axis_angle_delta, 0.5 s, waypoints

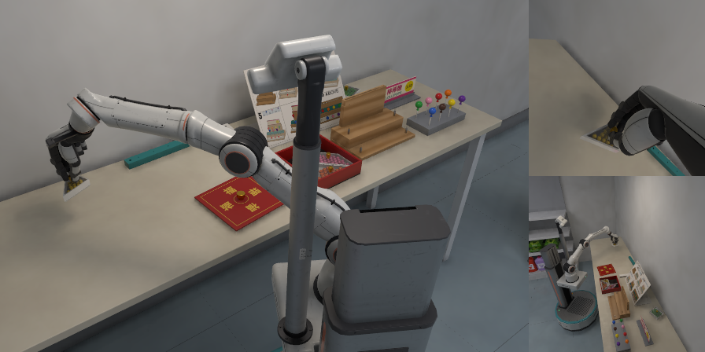R 403 752 167, 0 0 -100, 71 70 1, 4, tips 21 53 176, 34 80 178, 8 78 177, -14 61 80, -31 59 72. Base. Camera -867 335 1045, 81 -9 -58, -11 -99 1

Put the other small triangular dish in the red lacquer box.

position: 0.0 0.0 0.0; rotation: 0.72 0.68 0.10 0.1; gripper: 0.0; thumb: 0.1 1.0 -0.3; index: -0.2 -0.7 -0.2; middle: 0.0 -0.4 -0.2; ring: -0.1 0.0 0.0; little: 0.1 0.0 0.0
base: 7.8 -11.2 0.2
